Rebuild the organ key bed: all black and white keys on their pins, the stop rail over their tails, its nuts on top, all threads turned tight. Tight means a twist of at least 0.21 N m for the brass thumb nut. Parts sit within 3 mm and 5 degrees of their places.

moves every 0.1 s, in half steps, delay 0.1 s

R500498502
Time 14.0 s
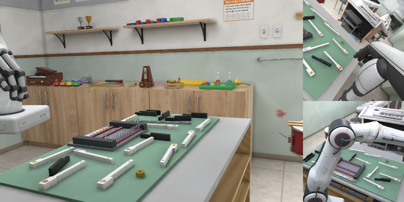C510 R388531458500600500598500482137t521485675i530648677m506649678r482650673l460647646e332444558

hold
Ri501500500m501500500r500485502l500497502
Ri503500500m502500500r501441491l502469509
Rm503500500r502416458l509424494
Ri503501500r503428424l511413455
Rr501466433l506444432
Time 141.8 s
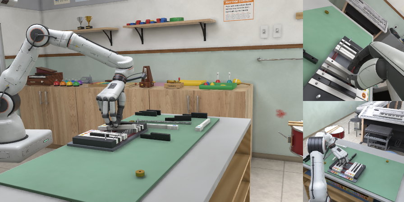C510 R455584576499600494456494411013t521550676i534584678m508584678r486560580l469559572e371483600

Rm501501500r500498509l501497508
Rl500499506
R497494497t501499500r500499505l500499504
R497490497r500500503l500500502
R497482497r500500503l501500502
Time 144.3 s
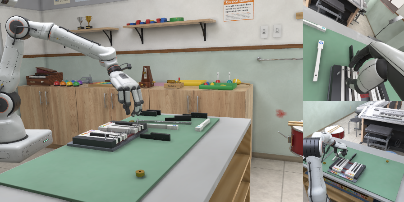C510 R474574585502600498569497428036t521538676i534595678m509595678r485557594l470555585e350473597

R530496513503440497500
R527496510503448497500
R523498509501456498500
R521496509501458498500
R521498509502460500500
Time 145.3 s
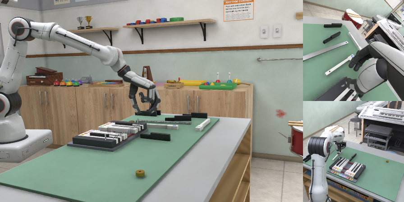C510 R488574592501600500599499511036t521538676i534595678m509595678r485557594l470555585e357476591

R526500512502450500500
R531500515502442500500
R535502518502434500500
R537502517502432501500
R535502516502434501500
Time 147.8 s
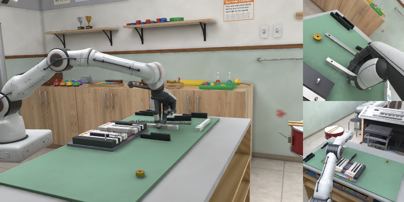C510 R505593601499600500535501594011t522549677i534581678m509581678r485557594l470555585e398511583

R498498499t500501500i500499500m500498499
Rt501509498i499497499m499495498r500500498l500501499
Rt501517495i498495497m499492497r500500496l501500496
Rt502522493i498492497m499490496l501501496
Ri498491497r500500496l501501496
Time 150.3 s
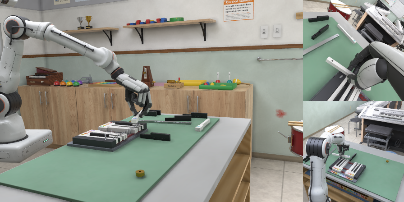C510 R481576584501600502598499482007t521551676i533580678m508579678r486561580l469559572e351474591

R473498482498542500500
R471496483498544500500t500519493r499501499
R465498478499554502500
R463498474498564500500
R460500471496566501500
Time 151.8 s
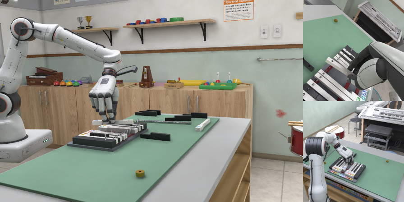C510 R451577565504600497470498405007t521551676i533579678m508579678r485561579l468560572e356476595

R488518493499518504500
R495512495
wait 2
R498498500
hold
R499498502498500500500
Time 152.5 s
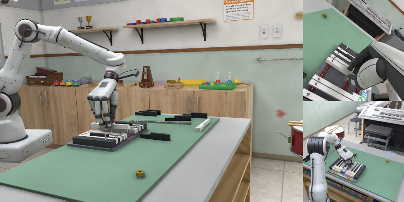C510 R449580563502600496459497409007t521551676i533579678m508579678r485561579l468560572e361478595

R499502502496500501500t499519494
R500506500
R498508499
R498508499
R498508499
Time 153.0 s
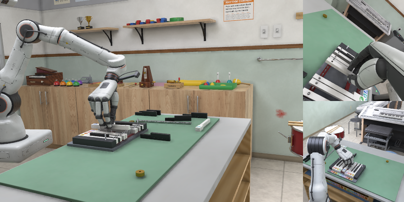C510 R449582564501600494459495409007t521551676i533579678m508579678r485561579l468560572e362478596

R498508499
R498508499
R498510500
R498508500
R498508500
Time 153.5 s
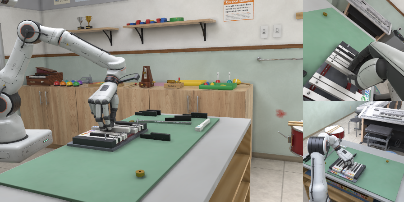C510 R449585564501600494459495409007t521551676i533579678m508579678r485561579l468560572e363479596

R498506499
R498498499
hold
hold
hold
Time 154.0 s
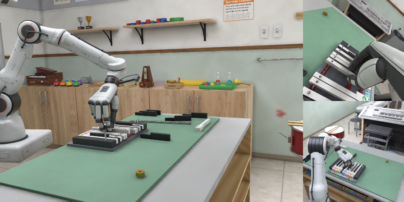C510 R449585564501600494459495409007t521551676i533579678m508578678r485561579l468560572e364479596

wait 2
Rt500517495i499492497m500491496
Rt500508498i500496499m500496498
Rt500499500i500501500m499500500
Rm500501500
Rt500499500i499502500m500502500
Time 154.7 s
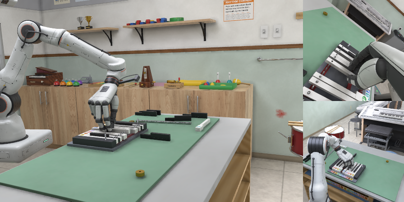C510 R449585564501600494459495409010t521549677i533580678m508579678r485561579l468560572e364479596

Rt500499500i500502500m500503500
Rt500497500i500504500m500505500
Rt500496499i500505500m500508500r500498506l501498505
Rt500498500i500505500m501509501r500498505
Rt501500500i501505500m501508501r500497510l501497508
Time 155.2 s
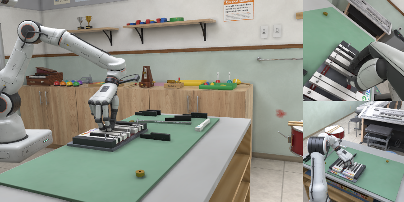C510 R449585564501600494459495409017t521545676i533584678m508583677r486560582l469558574e364479596

Rm501507501r500499506l500499504
R498498499i501504501m501506502r500500505
R498492500t500501500r500500503l501500502
R498482500i501503501r500499504l501500502
R498470499m500501501r500500503l501500502
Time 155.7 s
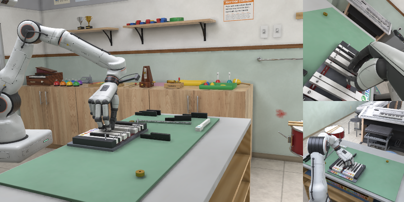C510 R449584564501600494459495409022t522546677i534588678m509591678r486558591l469556581e363479596

R498474499i500499500m500497500r500499502l500500502
Ri499498500m500496500l500500502
Rm500496499
Rl501499501
Rl501499501
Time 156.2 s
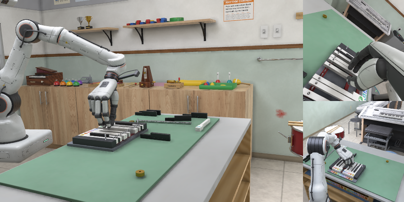C510 R449580564501600494459495409019t521546677i533587678m509587678r486557594l469556584e362478596

hold
R500494498500498500500t500496500i500503500m500504500
R503480497500490500500t500491500i500508500m500509500
R510472498500480500500t500492500
R517476496502466500500
R525484494502452500500
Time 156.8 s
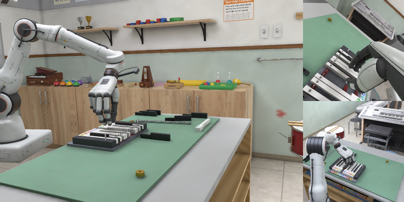C510 R451577564501600495470495405035t521539677i533594678m509595678r486557594l470555584e360477596

R531490492500442500500
R535492493500436498500
R535494493501434498500
R535494493501432498500
R535496493500434498500
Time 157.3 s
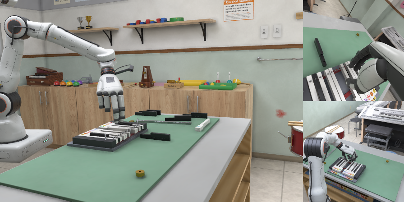C510 R461575562502600498526497403036t521538677i533595678m509596678r486557594l470555584e350473594

R535496493500434498500
R535496493501434498500
R535496491501436498500
R531496492501444498500
R525498494501452498500
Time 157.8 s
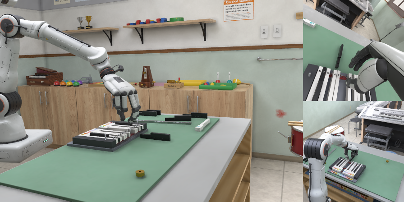C510 R471575560502600500576499436036t521538677i533595678m509596678r486557594l470555584e346472591

R523496494501456498500
R523498494500460498500
R521498495500464498500
R521498493501464498500
R519498495501464498500
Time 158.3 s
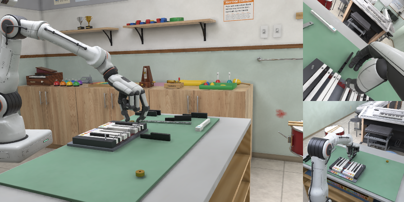C510 R477575559501600500595499470036t521538677i533595678m509596678r486557594l470555584e349473588

R521498495501462498500
R521498495502462500500
R523498494502460500500
R526498496501452498500
R530498497501448498500
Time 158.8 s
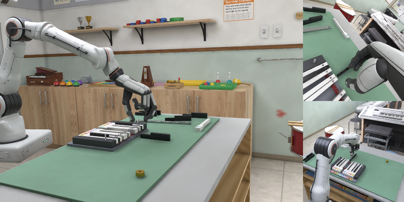C510 R483575558501600500600499507036t521538677i533595678m509596678r486557594l470555584e357476583

R533498494502442500500
R535500493500436500500
R535500493500434500500
R536500495502436500500
R533500494502440501500
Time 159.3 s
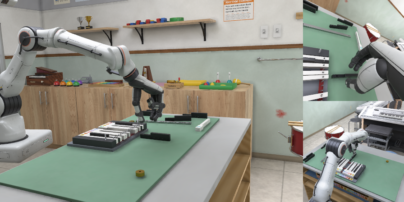C510 R493575557501600499580500560036t521538677i533595678m509596678r486557594l470555584e373487573

R528500495502448501500
R524500496500456500500
R520500497500464500500
R512500499500476502500
R504500501500488502500
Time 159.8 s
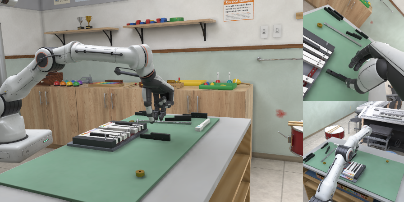C510 R500575555501600500547500588036t521538677i533595678m509596678r486557594l470555584e392509565

hold
hold
hold
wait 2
R498500500
hold
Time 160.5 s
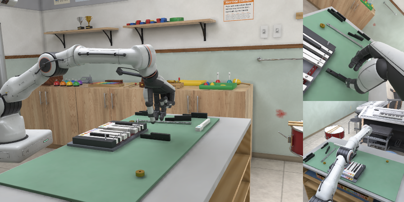C510 R501575555500600500545500589036t521538677i533595678m509596678r486557594l470555584e395515564

hold
hold
R496520501t500507500i500494500m500495500
R496544501502502500500
R498560500i500494500m500495500
R498558499t500505500i500494500m500495500
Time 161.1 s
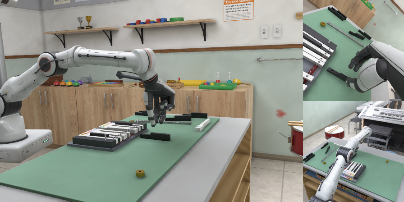C510 R501580556500600500545500589027t521543677i533590678m509592678r486557594l470555584e395514564

R498544500t500505500i500494500m500495500
R498526500i500494500m500495500
R498508500t500505500i500493500m500495500
Rt500505500i500494500m500495500
Rt500505500i500493499m500495500
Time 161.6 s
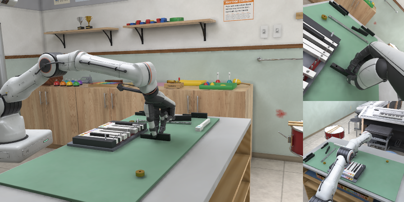C510 R501590556500600501546499589013t522549677i533582679m509585678r486557594l470555584e395515563

Rt500500499i500499499m500495500
R498500500t500503499i500496499m500499500
Rt501512496i499494498m499497498r500501498l500500499
Rt502520494i498490497m499495496r500500496l501501496
Rt502523492i497488495m499491495r500500496
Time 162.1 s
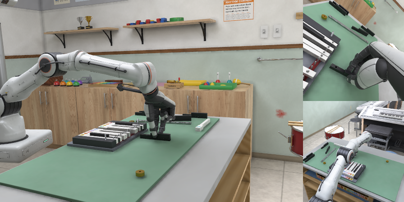C510 R501590556500600501546499589009t521550677i534579679m509581678r486557593l470555584e395515563

Rt502522493i497488496r500500496l501501496
Rr500500496l501501497
Rr500501496l501501497
Rt503521493r500501496l500501497
R498496500
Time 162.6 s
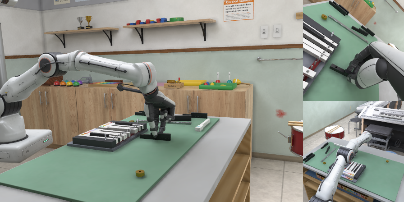C510 R501590556500600501546499589007t521552677i534579679m509581677r486557587l470557578e395515563

R498484499498502500500r500501496l500501497
R496468499498506500500
R487454499500520498500r500501496l500501497
R477450498500536498500
R468458496500548498500i497488495r499502498l500501498
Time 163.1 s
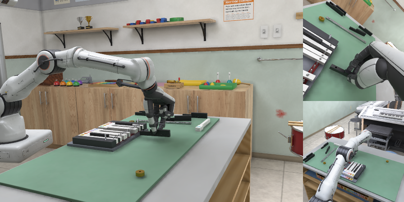C510 R500585555500600500552500586007t521552677i534579679m509581677r486559582l469559574e392510564

R467472498500554498500
R464482497500560498500
R462484497500564498500
R462486497500566498500
R462488497498564499500
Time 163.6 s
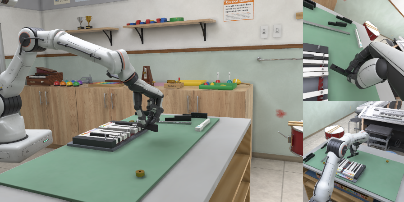C510 R491578554500600500588500548007t521552677i533579679m509581677r486560580l469560572e372487573

R464490497498558499500
R468490498498550499500
R473492499496546501500
R475494498496544501500
R477494498496540501500
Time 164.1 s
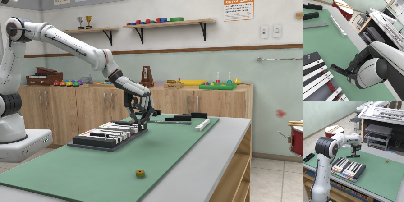C510 R482576553501600499600499496007t521552677i533579679m509581677r486560580l469560572e356476582

R477494498498538500500
R477494500498538500500
R477496498496540501500
R479494497496540501500
R476496496499542502500
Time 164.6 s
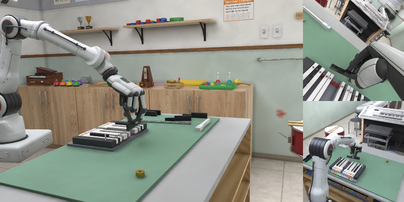C510 R476575553501600498592498460007t521552677i533579679m509581677r486560580l469560572e350473587

R472496497499550502500
R466496496497560503500
R466494494497564503500
R465492492497566503500
R463496493497568503500
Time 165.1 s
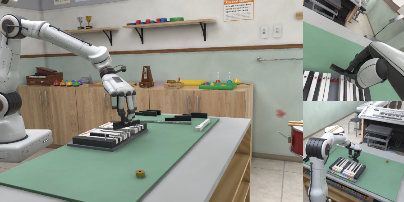C510 R468574552500600498561498421007t521552677i533579679m509581677r486560580l469560572e348473590

R461498493497568505500
R462496495499568504500
R464498495499568504500
R461500493500568506500
R463502493500568506500
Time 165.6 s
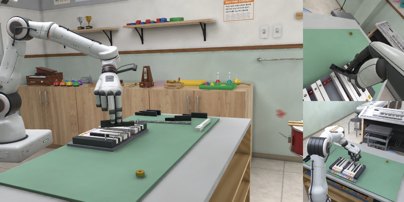C510 R458573550498600498502498400007t521552677i533579679m509581677r486560580l469560572e356475592

R467504494499560504500
R472506497501550504500
R479512497501534504500
R487516497501520504500
R494514500501510504500
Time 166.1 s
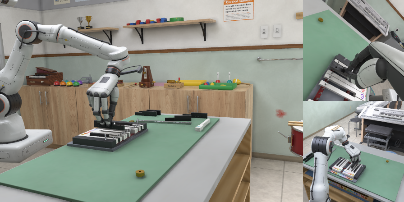C510 R450575549495600499455497411007t521552677i533579679m509581677r486560580l469560572e365480590

hold
hold
hold
R498498499
R498498499500500498500
R498500499501500496500
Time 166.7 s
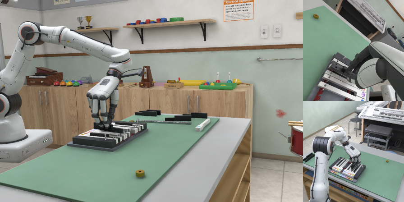C510 R449577549494600500451497413007t521552677i533579679m509581677r486560580l469560572e367481590

R498504500
R498508499
R498510499
R498508500
R498508500
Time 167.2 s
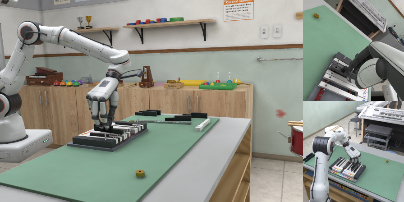C510 R449578549495600500451498413007t521552677i533579679m509581677r486560580l469560572e367480590

R498508500
R498510499
R498508499
R498508500
R496508501500500498500
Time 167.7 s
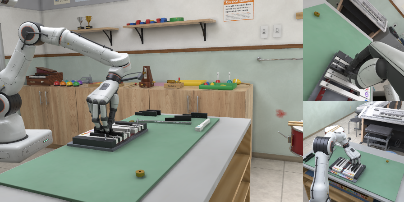C510 R449581549495600500451498413007t521552677i533579679m509581677r486560580l469560572e368481589

R494506501496500493500
R492502502495500489500
R493502504495500489500
R494504501496500491500t504521493i498487495r500501499
R496506501
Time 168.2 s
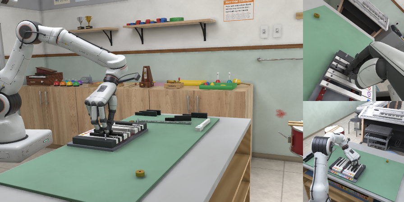C510 R449583549502600497451499413007t521552677i533579679m509581677r486560580l469560572e364479590

R498498499500500500500
hold
hold
hold
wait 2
Rt503519494i497489496m499492497
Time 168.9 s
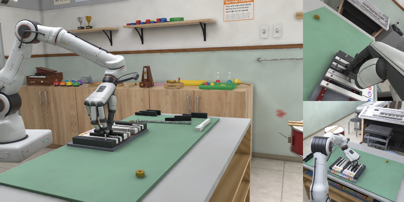C510 R449583549503600496451498413007t521552677i534578678m509581677r486561579l469560572e364479591

Rt501509498i499495499m500496499
Rt500499500i500501500m500501500
hold
Rt500499500i500502500m500502500
Rt500499500i500502500m500503500
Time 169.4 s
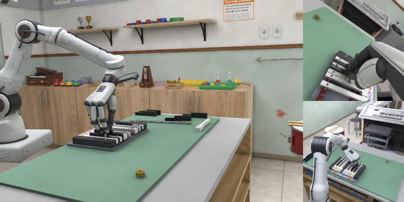C510 R449583549503600496451498413010t521549677i534580679m509581677r486561579l469560572e364479591

Rt500497500i500504500m500505500
Rt500496499i500507499m500508500r500498506l501498505
R496500499t500497499m500508501r500498505l500498504
R496500499t500499500i499505500m500508502r500497510l501497508
Ri499504500m500507502l500499505
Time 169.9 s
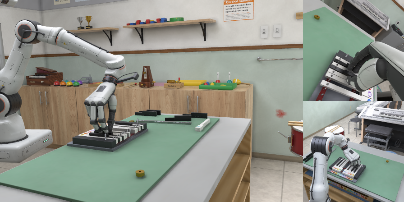C510 R449583549503600496451498413019t521546676i534585677m509586676r486559584l469558576e364479591

R497498497i500504501m500507503r500500505l500500504
R497492497i500504501m500507503r500500503l500500502
R496482499m500507503r500500503l501500502
R496472499l501500502
R498474499i500499500m500499500r500500502l501500502
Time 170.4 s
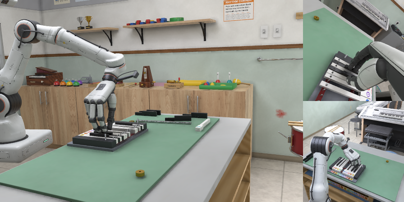C510 R448581549503600496451498413024t521546677i533589678m509593679r486557592l469556582e363478591

Ri501498500m500494499
Rm500493499l500499501
Ri500498500l500499501
Rt500499500i499500500m500499500
R503486505500496498500t500493500i500506500m500506500
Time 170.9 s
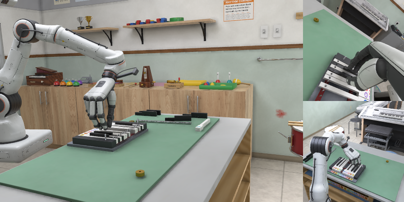C510 R448578549503600496451498413020t521546677i534587678m509587678r486557594l469556584e362478591

R514472513500490498500t500492500i500508500m500508500
R532468529500474498500
R554476544500456500500
R570482557500444502500
R580488562500436502500
